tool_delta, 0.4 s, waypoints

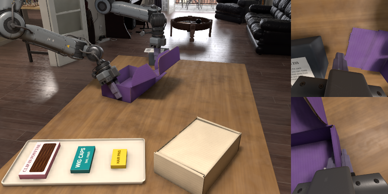R -118 523 1031, 50 82 -28, -49 0 -87, 13. L 61 485 1407, 0 100 0, -48 0 -87, 0. Base. Camera 552, 0 46 89, 100 1 0

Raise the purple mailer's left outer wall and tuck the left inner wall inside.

R498501503506502505487 L500514529500500500500 B500500500
